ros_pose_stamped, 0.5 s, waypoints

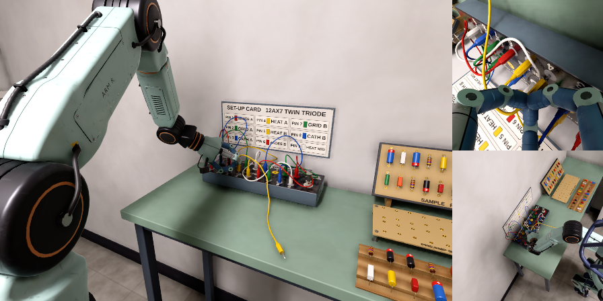R 571 148 91, 65 -53 -54, 39 85 -35, 0, tips 0 -7 133, 7 3 130, -5 7 134. Base. Camera -66 -344 428, 71 61 -34, 64 -76 -3
pose: {position: {x: 0.5708, y: 0.1484, z: 0.0913}, orientation: {x: 0.106, y: 0.872, z: -0.252, w: 0.406}}
gripper: {position: 0.0002}
thumb: {thumb_x: 0.0000, thumb_y: -0.0073, thumb_z: 0.1328}
index: {index_x: 0.0074, index_y: 0.0033, index_z: 0.1299}
middle: {middle_x: -0.0053, middle_y: 0.0071, middle_z: 0.1340}
base: {forward: 0.0000, left: 0.0000, turn_left: 0.000}

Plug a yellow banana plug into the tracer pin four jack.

pose: {position: {x: 0.5667, y: 0.1501, z: 0.0895}, orientation: {x: 0.069, y: 0.961, z: -0.153, w: 0.221}}
gripper: {position: 0.0028}
thumb: {thumb_x: 0.0000, thumb_y: 0.0061, thumb_z: 0.1226}
index: {index_x: -0.0050, index_y: -0.0027, index_z: 0.1200}
middle: {middle_x: 0.0114, middle_y: -0.0066, middle_z: 0.1164}
